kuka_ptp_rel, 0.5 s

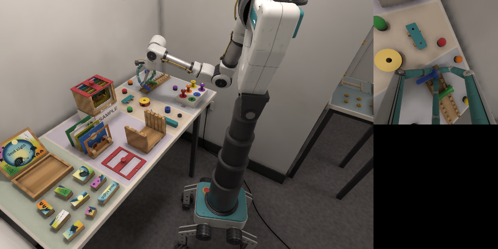R joints 5 15 5 103 8 -85 79, 542 -437 864, 39 -15 -91, 10 -97 20, 18, tips 0 -15 198, 13 8 199, -14 8 199. Torso joints 513. Base. Camera 180 680 1595, 5 -74 -68, -99 -11 4

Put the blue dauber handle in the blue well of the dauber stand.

PTP_REL {A1 -23.02, A2 -6.38, A3 4.46, A4 17.68, A5 -6.67, A6 24.51, A7 -2.61}
GRIP(3.4)
SET_thumb({thumb_x 0.0, thumb_y 5.5, thumb_z -1.7})
SET_index({index_x -5.5, index_y -3.1, index_z -3.0})
SET_middle({middle_x 6.3, middle_y -2.8, middle_z -3.0})
